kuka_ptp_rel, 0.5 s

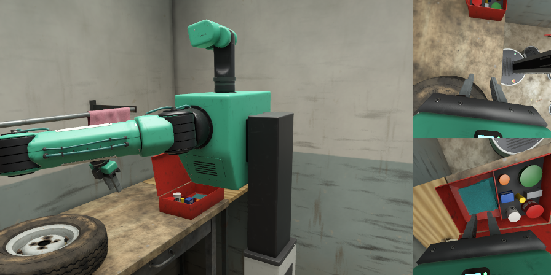R joints 69 75 -93 124 -116 76 -122, 441 -390 153, 8 -11 -99, 8 99 -11, 24. L joints 84 57 -95 124 -86 61 -31, 461 152 252, -3 -42 -91, -100 8 0, 38. Torso joints 833. Base. Camera -492 971 656, 53 -83 -17, -84 -54 -2

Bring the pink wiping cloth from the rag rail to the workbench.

R: PTP_REL {A1 1.46, A2 0.48, A3 1.70, A4 0.88, A5 3.29, A6 2.12, A7 1.35}
R: GRIP(27.2)
L: PTP_REL {A1 1.32, A2 -0.21, A3 0.96, A4 0.21, A5 1.21, A6 1.40, A7 0.86}
